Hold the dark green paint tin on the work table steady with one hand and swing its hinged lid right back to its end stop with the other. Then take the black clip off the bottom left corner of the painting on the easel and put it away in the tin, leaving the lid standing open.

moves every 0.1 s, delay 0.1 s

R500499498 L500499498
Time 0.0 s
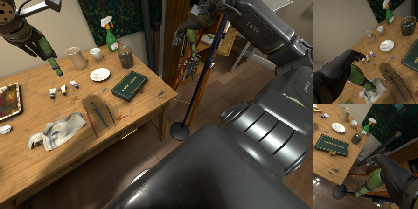C554 R525574372501600499440501580096t515488623i521606624m504606625r487607622l472604602e598557315 L411566336500600499559499419096t515512623i521394624m504394625r487393622l472396602e389536250

Lt500501499i500498499
Lt500508497i500491496m500495498r500498499
R500498499 Lt499515492i500484491m500490494r500492495l499495497
Lt500520487i500479485m500482487r500485490l499489492
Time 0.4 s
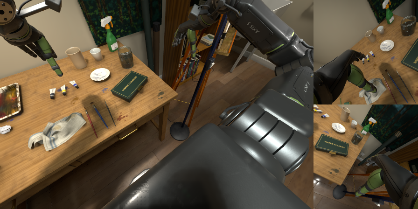C554 R526575372501600499440501580096t515488623i521606624m504606625r487607622l472604602e598557315 L411566336500600499559499419096t515516621i521391623m504391624r487392621l472395602e389536250

Lt500517487i500483488m500482486r500483488l498483485
Lt500510491i500490490m500487490
Li500495494m500493494r500492494
Lt500501498i500498497m500497498r500494495l500496495
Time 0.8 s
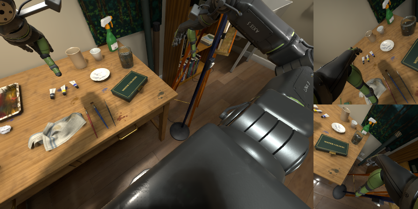C554 R526574372501600499440501580096t515488623i521606624m504606625r487607622l472604602e598557315 L411566336500600499559499419096t515536608i521372609m504372610r487374609l470380589e389536250

Lt500500499l499496495
Rm500498500
Ri498500500m500481499r500489501l500498501
Ri496500500m500456485r500458494l502476507
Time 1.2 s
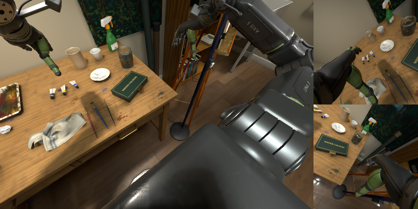C554 R526574372501600499440501580096t515488623i521606624m504605625r487606622l472604602e598557315 L411566336500600499559499419096t515536606i521370607m504369608r487369604l470377586e389536250

Ri495500500m502445462r502437467l506446496
Rm502459456r503450448l507439468
Ri498500500m502483469l505462455 Ll500498498
Rl501489465
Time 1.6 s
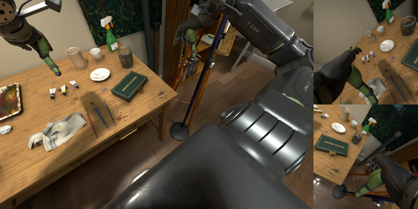C554 R526574372501600499440501580071t515488623i516604624m506545585r490540580l478541586e598557315 L411566336500600499559499419096t515536606i521370607m504369608r487369604l470377585e389536250

Rm500499494l500500486
Rt500501500i500499500m500500496r500500495l500501494
R497501498501499501500t500512501i500489501 L501501499502500499500
R493503497502498502500t500514501i500488501 L503504498504499498500
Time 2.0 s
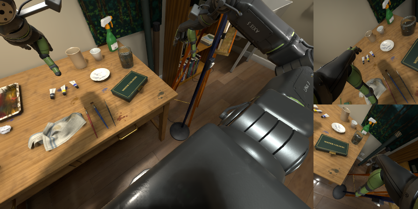C554 R526574372501600499440501580071t515488623i515605624m506543576r490540569l478538562e598557315 L411566336500600499559499419096t515536606i521370607m504369608r487369604l469375583e389536250

R487509496503497503500t500513499i500485495 L505511498507497496500
R481514495504496504500t500511493i500486488 L508517498510496493500
R476518495505494506500t500513485i500488484 L511522498513496491500
R474520495506493507500t501513491i500495498m500500499l500500499 L512523498514496491500
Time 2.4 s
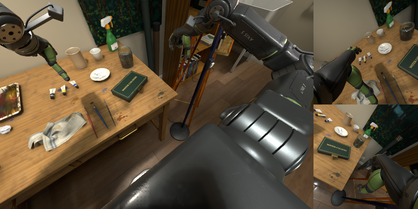C554 R519580371495600504436494577040t515508620i516582616m506544575r490540566l478539560e598560315 L414572337508599511562504422096t515536606i521370607m504369608r487369604l469375583e386541247

R474521494506493507500t500515496i501488498m500500497r500500498l501500498 L513524498514496491500
R474520494506494506500t500501494i500499495m500499500r500501500l501500500 L513524498514495491500
R473519495506494507500t500506496i501493495m500500499r500501499l500500499 L512525497514495491500e494526490
R473519495507493507500t501514494i502487495m500500497r500500497l500501498 L513525498514496490500
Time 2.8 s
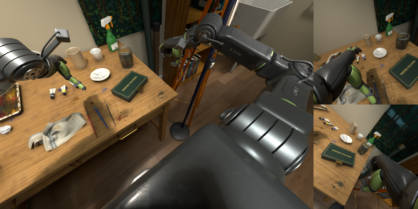C554 R507589370485598511430481569024t516520610i516574610m506543573r490540566l479539559e597566315 L420582337519593532569511428096t515536606i521370607m504369608r487369604l469375583e382553243

R474520494506493507500t500496498i500504499m500500501r500500501l500500501 L513525498514496490500
R474521495506494507500 L513525498514495491500
R474521496506494507500r500500502l500500502 L512525498514495491500
R473520495506493507500 L513525498514495491500
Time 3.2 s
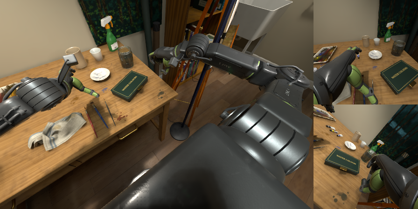C554 R496598368474595518426468560026t516518607i516577608m506543574r490540566l479539560e596571315 L426593337528581552575515436096t515536606i521370607m504369608r487369604l469375583e381566238

R473521495506493507500e488528499 L513526498514495490500
R475521495507494507500e490518500 L513524499514496491500
R478521496507494507500e493510501 L512523499515496491500
R480522497505494506500e493508503 L510523500515495491500
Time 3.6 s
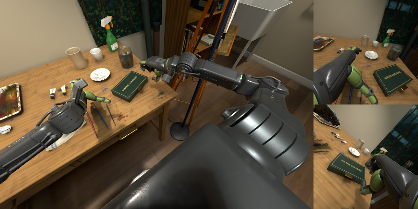C554 R485606367463590522425457550030t516516607i516579608m506543574r490540566l479539560e591582315 L431602338534566567581516443096t515536606i521370607m504369608r487369604l469375583e384583234

R481524499503496504500e490509505 L511526502512496492500
R483526501502498502500e487514504 L513531505508497495500
R486527502e486518501 L513534508505499497500
R490526502 L510535511
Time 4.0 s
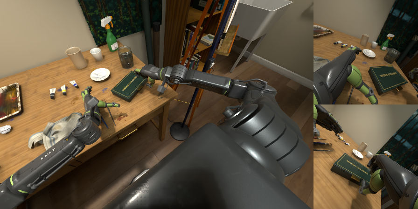C554 R477617367457587525425450543030t516516607i516579608m506543574r490540566l479539560e586586317 L437613340536550579586516451096t515536606i521370607m504369608r487369604l469375583e392598231

R493520502 L507529510e515512507
R496513501 L505519507
R498506500 L502508503
hold
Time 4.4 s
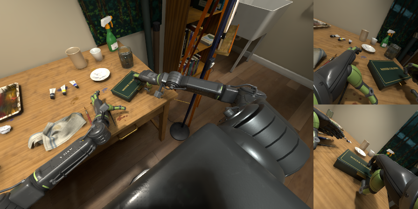C554 R473627368456586525425450543030t516516607i516579608m506543574r490540566l479539560e582592316 L441626344537548580586516451096t515536606i521370607m504369608r487369604l469375583e398604233

L500499499
hold
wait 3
R500497498 L499498498
hold
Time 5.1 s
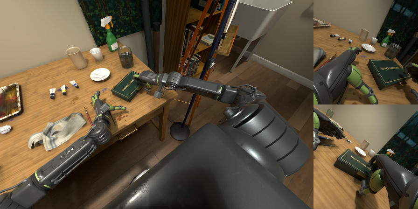C554 R473627368456586525425450543030t516516607i516579608m506543574r490540566l479539560e582593316 L441627345537548580586516451096t515536606i521370607m504369608r487369604l469375583e399604233

L499498498
R500499499
hold
L500499500
R498501498 L502501502
R496504498 L505504506
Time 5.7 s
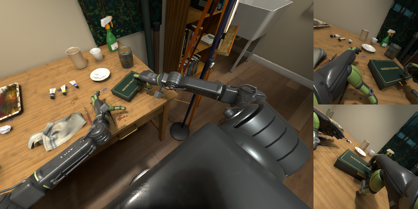C554 R473627368456586525425450543030t516516607i516579608m506543574r490540566l479539560e582593316 L440626344537548580586516451096t515536606i521370607m504369608r487369604l469375583e398604233

R493508498 L508509511
R490510499500501499500 L511511516
R488508501 L512509517e516501517
R488505503499500498500 L511506517
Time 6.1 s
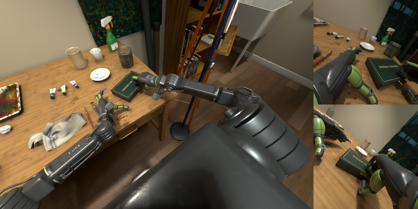C554 R471629368456587525425450543030t516516607i516579608m506543574r490540566l479539560e579597316 L443629348537548580586516451096t515536606i521370607m504369608r487369604l469375583e403606237

R488502504498500497500 L509504515
R489502504497500496500e487497512 L507503512
R493502502497500494500e490492513 L505500508
R497503501497500493500e493491512 L503499504t500496505i500507506m500508506r500507506l502505506
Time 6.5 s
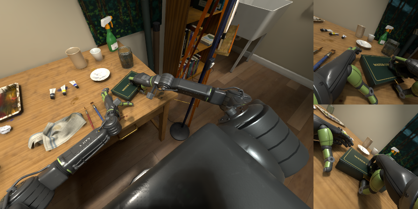C554 R466633370460589522423455545030t516516607i516579608m506543574r490540566l479539560e573598319 L448633356537548580586516451096t515536606i521370607m504369608r487369604l469375583e409606243

R499502500498500495500 L501499502t500488510i500512510m500512510r500512510l502510510
R500503499498500497500e497494506 L498499500i500512510m500512510r500512510l502510510
Re499495504 L498499500t501494505i500513509m500512509r500512509l501510509
Lt501502497i500503501m500502501r500506504l500505505
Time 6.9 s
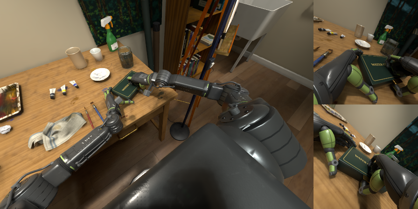C554 R465633371467592519420461546030t516516607i516579607m506543574r490540566l479539560e571594323 L449633358537548580586516451096t514530613i521378615m504380617r487379613l471384593e410606245

Lt501498500i499505501m500500498
L502501500t501495502i499508503m500503500r500503501l500503502
Lt500491505r500504502l500503502
Ri499500501 Lt500493504i499509504m500504502
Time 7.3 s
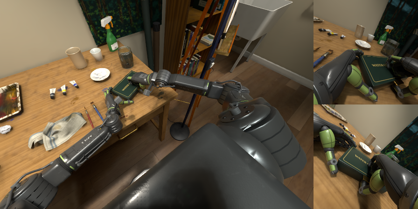C554 R465633371467592519420462546030t516516607i516579607m506543574r490540566l479539560e571594324 L448633358537548580586516451096t515527614i522381616m504383618r487386618l472389598e410606245

Lt500492504i499511505m500505502r500502501l500503502
R500503499i499500502 Lt500492503i499512505m500506502r500503501l500503503
Lt500492503i499513506m500507502r500504501
L502501499499501499500t500492503i498514506m500507502
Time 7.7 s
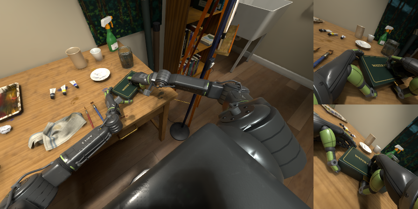C554 R465633371467592519420462546030t516516607i516579607m506543574r490540566l479539560e571594324 L448633358536547580586517451096t515522617i522383618m504385620r487387619l472392600e411606245

Lt500491503i498515506m501508502r501504501
Lt500490503l498499499
hold
R500502499498500497500 Lt500489504i498517506m501509503r501505502l498498499
R500500499497499495500e497490508
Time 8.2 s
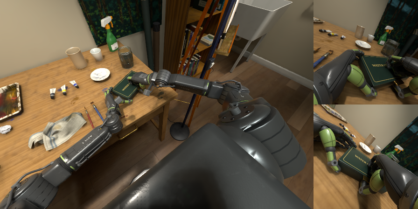C554 R465633371466592519420461546030t516516607i516578607m506543574r490540566l479539560e571594324 L448633358536548580586517451096t515520618i523383618m504385620r487387618l473395602e410606245

R500499500497499494500 Lt500487504i497518506m501510502r501506502
R500498500497500493500e494489510 Lt501484505i495517506m501514504r502507502l498501501
R499499499496501493500 Lt501481505m501515504r502508502l499503502
R499499499496500492500 L501502499499501499500
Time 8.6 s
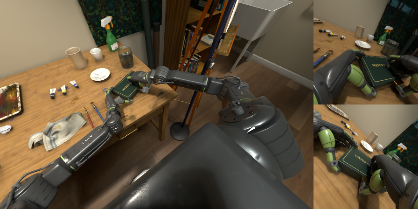C554 R465632371473595515417469547030t516516607i516578608m506543574r490540566l479539560e570590327 L448632358536547580586517451096t515520619i525388621m503384621r487387619l472393601e411606245

R499501499495500492500 L501503499499501500500t500479505i494515504m502516503l500501501
R499501499495500492500 L501504499500501500500t498479505m503517503
R499501498495500491500 L501505500500501500500t497478505r503508502
R499501498495500490500t500502498 L501505500500500501500t495477505i494514503m503518503
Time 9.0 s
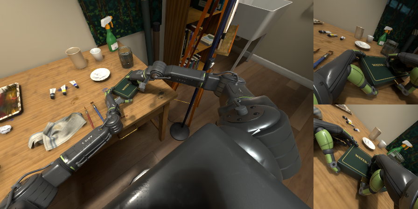C554 R465632371481598510415479548032t516514608i516578606m506543574r490540566l479539560e566588330 L448632358536547580585519451096t518519619i525391622m502384622r486388619l472396602e410606245

R499500498494500490500t500503497i499500504 L501506500500500502500t494476505r503508503
R499500497494500490500t500502500i500499504 L501506500501500502500t492475505i493514504m504519503l500501500
R499502497494499490500t500505499i500496502m500500498r500500498l500500499 L501506500t493474505i493516504m504520503r504509503
R499503497495499490500t500508498i500493501m500500497r500500497l501500497 L501506500500500501500t491473505r504511503
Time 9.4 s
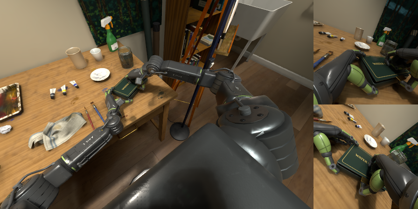C554 R465630372491600505414490550033t516513609i516579605m506543574r490540566l479539560e562586333 L448633358535547581585522451096t519518620i525391622m502384622r486388619l472397603e411607245

Rt501511497i501492501m500500497 Lt491472505i492517504m505521503r504512503l499497499
Rt500511497m500500497r500500497l501500497 Lt490471504m505522503
Rm500500497r500500497 Lt489470504i492518504
Rm500500497l500500498
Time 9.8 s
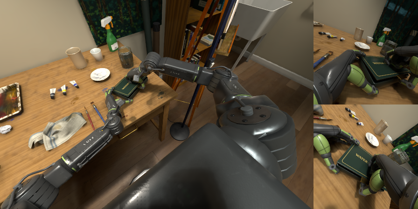C554 R466630372497600502413496550032t515513610i517578603m506543571r490540563l479539557e560585334 L448633358535547581584522451096t520518620i525390622m502384622r487389619l472397603e411607244

R500503497498499497500r500500498l500500498 Lt488473504i492517504m506519503r505510503
R500495498501499502500t501507498i500496504m500500501r499500500l501500500 Lt486483502i491512503m507517503r505509503l500501500
R500487499504499507500t500502500i499501507m500500504r499500503l500500502 Lt486489501i491509502m507515503r505508503
R499481501505499509500t500498501i498506507m500500506r500500504 Lt488492501i491507502m507514503r504507502
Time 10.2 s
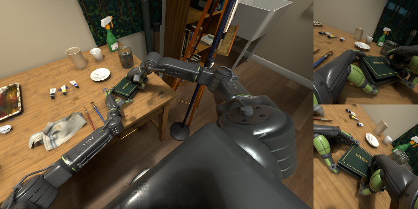C554 R466629371496600502413495549030t515514610i517576604m506543568r491540560l479539555e561585334 L448633358535547581584522451096t519517621i525390622m503383622r487388619l472396602e411607245

R496477502506500509500t500496501i499507505r500501503 Lt490495500i492507502m505513503r503507502
R494475502507500511500t500496501i499504502r500500502l500500502 Lt491497500i493506502m504512503r503506502
R493475503507500512500t500497501r500500502 L500505500t495498500i496504501m502508502r502503501
R492477504507500513500l500500502 L500502499t498498501i498501501m501502501r501501500
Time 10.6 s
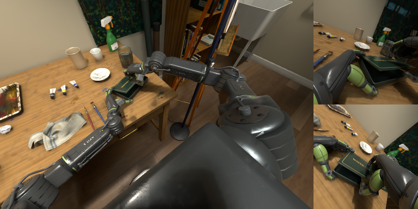C554 R464620372479597512415476547035t515512611i515582612m506543574r490540564l479539557e566584332 L448633358534547581585523452096t519519620i526388621m504383622r487388619l472397603e411607244

R491479504507500513500 L500498499500499500500t501500500i499499500m500498499r500498499l500499499
R491482504506500511500 L499490499499498499500t500502498i499498498m500496497r500496498l500496498e498495503
R491484503505500509500t500501499 L498482498499497499500t500504498i499494496m500495496r500494497l500493496e496493504
R493488501504500507500 L496478498500495499500t499512492i497486487m501489489r500484487l498485488e498494505
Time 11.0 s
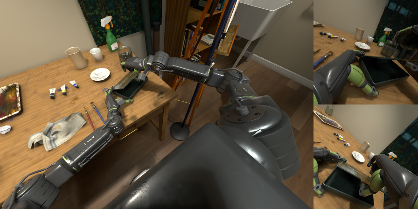C554 R460611374462590521421457544037t515510612i515582612m506543574r490540566l478539559e569585330 L448632358533547582586522453096t519521619i526384620m503380621r487386618l472396602e411606244

R495492500503500505500t500502499 L492481498500492499500t498516485i497484486m501488486l498486488
R496494500503500504500 L486486500500488500500t497511489m500492490r500491492l498487487
R497495500502500503500 L482493501500484500500i498496496m500498497r500496496l499492492
R498496500501500502500 L482500500500484500500
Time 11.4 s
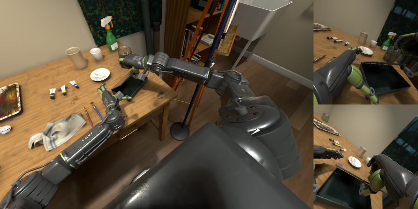C554 R457608376455586525425448542035t515512611i515582612m506543574r490540566l478539559e568587329 L444624358523548585591521463096t517536607i523371608m504368607r487371606l470379588e412605246

R498496501501500502500t500501500 L485504499501486500500t499500500
R497496500501500502500 L490508498501489500500e511502506
R497495500501500502500 L494509498500493500500e509501505
R497494500502500502500 L496507498500496500500
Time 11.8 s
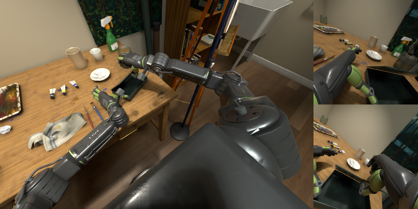C554 R456607376452584526427446541035t515513611i515582612m506543574r490540566l478539559e568588329 L438626359507547588596521481096t516537606i521370607m504369608r487369604l470376585e417607248

R496493501502500503500 L497506498500498500500t497499501
R492491503503500505500 L498505498500499501500t495499501
R489489505504500507500 Lt493499501
R485487507504500507500
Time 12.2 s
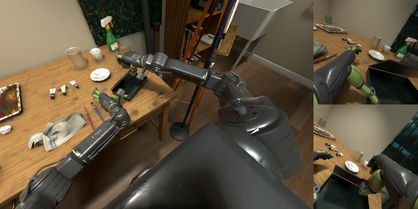C554 R454604378448580529430440539034t515513611i515582612m506543574r490540566l478539559e566589329 L436628359502547588597520487096t520537606i521370607m504369608r487369604l470376585e419607249

R482485509504500507500 Lt491499500
R478485510504500506500 Lt490499500
R477488511503500504500t500499500 Lt489498500
R477491511502500503500 Lt488498500
